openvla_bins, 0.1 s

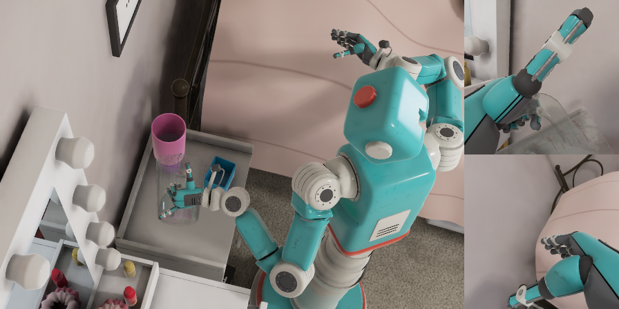R 231 -247 1381, -100 -3 6, 6 -78 62, 63, tips 10 -8 81, 14 69 82, 3 70 83, -8 70 80, -19 69 68. L -145 64 1418, -66 -44 61, 75 -38 54, 0, tips 81 -13 27, 5 -16 57, 0 -26 44, -10 -24 39, -37 -88 38. Camera 1609, 8 -46 -88

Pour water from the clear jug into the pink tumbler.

128 128 128 128 128 128 255 128 128 128 128 128 128 128 128 128 128 128 128 128 128 128 128 135 133 138 129 129 0 128 128 128 128 128 128 129 127 127 128 128 128 128 128 128
